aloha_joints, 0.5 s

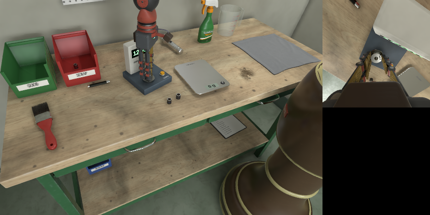R joints -8 48 15 64 0 54 7, 769 100 68, -1 0 -100, 0 -100 0, 34. Torso joints 315. Camera 493 727 555, 23 -67 -71, -94 -35 3
[-0.132, 0.830, 0.267, 1.110, 0.004, 0.935, 0.128, 0.26, 0.315]

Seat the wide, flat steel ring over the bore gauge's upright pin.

[-0.132, 0.830, 0.267, 1.110, 0.003, 0.936, 0.128, 0.41, 0.315]
